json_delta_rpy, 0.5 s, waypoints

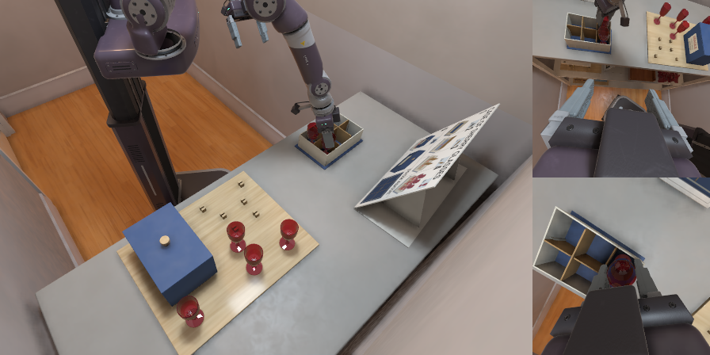R 545 -272 97, 30 -8 -95, -24 -97 1, 47. L 318 9 301, 22 -65 -73, -90 -43 11, 94. Base. Camera 226 -984 845, 9 61 -79, 99 -13 1

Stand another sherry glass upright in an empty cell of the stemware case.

{"right": {"position": {"x": 0.1, "y": 0.3, "z": -3.1}, "rotation": {"roll": 0.1, "pitch": 0.3, "yaw": -0.4}, "grip": 0.60}, "left": {"position": {"x": -0.2, "y": 0.2, "z": 0.0}, "rotation": {"roll": -0.1, "pitch": 0.0, "yaw": 0.0}}, "base": {"forward": 0.0, "left": -0.1, "turn_left": 0.0}}
